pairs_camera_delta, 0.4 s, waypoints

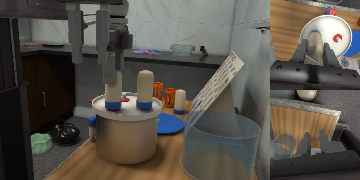R -67 -52 350, -4 96 26, -100 -3 -5, 26. L -57 -33 624, -4 96 27, 34 -24 91, 43. Base. Camera 375, 4 -96 -27

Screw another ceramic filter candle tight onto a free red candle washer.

R: position x=+0 y=+0 z=-1 | L: position x=+0 y=+6 z=+1 rotation rx=-1.9 ry=+47.4 rz=+13.3 grip=-5 | base forward=+0 left=+0 turn_left=+0.0
